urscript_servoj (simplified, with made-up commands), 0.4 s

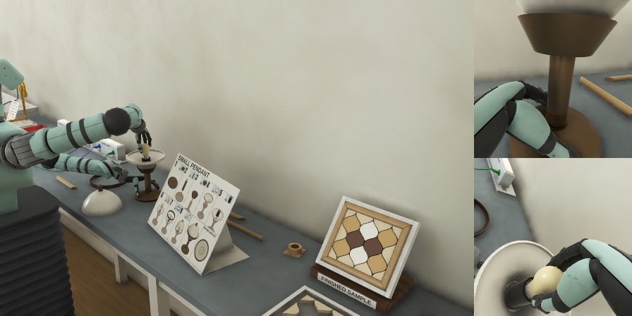R joints 103 68 -92 106 -112 53 -158, 537 -151 226, 4 -2 -100, 86 52 3, 38, tips 12 11 105, 18 61 106, 3 62 106. L joints 52 10 -57 73 20 -38 107, 538 -156 26, 7 -77 -64, -100 -2 -9, 81, tips 13 12 103, 18 -89 104, 4 -92 105. Torso joints 282. Base. Camera -421 -1710 845, 65 67 -35, 72 -70 0
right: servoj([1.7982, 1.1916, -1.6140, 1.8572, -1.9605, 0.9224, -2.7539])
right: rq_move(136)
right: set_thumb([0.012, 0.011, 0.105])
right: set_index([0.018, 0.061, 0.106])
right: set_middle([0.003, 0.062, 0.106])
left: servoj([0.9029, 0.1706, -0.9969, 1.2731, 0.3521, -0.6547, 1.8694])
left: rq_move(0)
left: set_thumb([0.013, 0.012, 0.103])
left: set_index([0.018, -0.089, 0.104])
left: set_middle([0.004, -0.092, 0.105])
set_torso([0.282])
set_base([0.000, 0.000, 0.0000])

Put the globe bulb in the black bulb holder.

right: servoj([1.7959, 1.1887, -1.6140, 1.8509, -1.9579, 0.9203, -2.7577])
right: rq_move(149)
right: set_thumb([0.013, 0.014, 0.105])
right: set_index([0.018, 0.059, 0.105])
right: set_middle([0.003, 0.060, 0.105])
left: servoj([0.9057, 0.1678, -1.0017, 1.2578, 0.3600, -0.6500, 1.8666])
left: rq_move(19)
left: set_thumb([0.007, 0.006, 0.104])
left: set_index([0.018, -0.089, 0.105])
left: set_middle([-0.001, -0.084, 0.106])
set_base([0.000, 0.000, 0.0002])
